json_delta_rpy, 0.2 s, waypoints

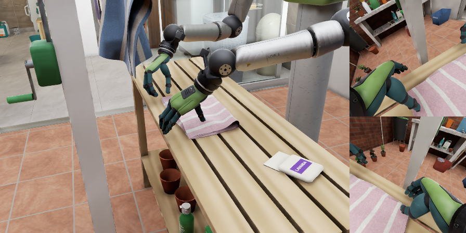R 581 -211 767, 5 40 -92, 98 -18 -3, 32, tips 15 23 124, 21 70 125, 4 70 125, -12 70 121, -27 72 109. L 660 25 766, -15 -22 -96, -91 42 5, 96, tips 15 13 123, 21 -104 125, 4 -106 125, -12 -106 122, -28 -104 102. Camera 1156 713 1217, -50 -74 -45, -81 58 -5

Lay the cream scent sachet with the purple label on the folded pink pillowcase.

{"right": {"position": {"x": 1.5, "y": -0.4, "z": 20.7}, "rotation": {"roll": 0.0, "pitch": -0.1, "yaw": -0.1}, "grip": 0.34, "thumb": {"thumb_x": 0.0, "thumb_y": -0.8, "thumb_z": 0.0}, "index": {"index_x": 0.0, "index_y": 0.4, "index_z": 0.1}, "middle": {"middle_x": -0.1, "middle_y": 0.2, "middle_z": 0.0}, "ring": {"ring_x": 0.0, "ring_y": 0.7, "ring_z": 0.0}, "little": {"little_x": 0.2, "little_y": 0.6, "little_z": -0.1}}, "left": {"position": {"x": 0.1, "y": -0.6, "z": 20.7}, "rotation": {"roll": 0.0, "pitch": -0.4, "yaw": 0.1}, "thumb": {"thumb_x": 0.2, "thumb_y": 0.7, "thumb_z": -0.2}, "index": {"index_x": 0.0, "index_y": -2.5, "index_z": -0.5}, "middle": {"middle_x": 0.5, "middle_y": 0.5, "middle_z": -0.1}, "ring": {"ring_x": 0.1, "ring_y": -0.4, "ring_z": -0.2}, "little": {"little_x": 0.2, "little_y": -0.7, "little_z": -0.4}}}
